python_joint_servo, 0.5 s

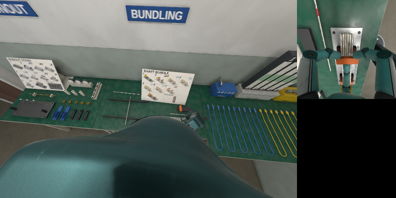R joints 41 3 98 15 -65 157, 386 -233 847, 0 0 -100, -94 34 0, 30, tips 0 -24 135, 23 13 136, -17 10 135. Torso joints 764. Base. Camera 92 17 1640, 46 13 -88, 27 -96 0
arm.servo_j([0.718, 0.057, 1.716, 0.266, -1.126, 2.733])
arm.gripper.move(0.030)
arm.move_thumb(0.000, -0.024, 0.135)
arm.move_index(0.023, 0.013, 0.136)
arm.move_middle(-0.017, 0.010, 0.135)
torso.move(0.764)
base.move(0.000, 0.000, 0.000)

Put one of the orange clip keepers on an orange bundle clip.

arm.servo_j([0.715, 0.061, 1.686, 0.266, -1.110, 2.747])
arm.gripper.move(0.015)
arm.move_thumb(0.000, -0.020, 0.133)
arm.move_index(0.020, 0.015, 0.136)
arm.move_middle(-0.007, 0.003, 0.127)
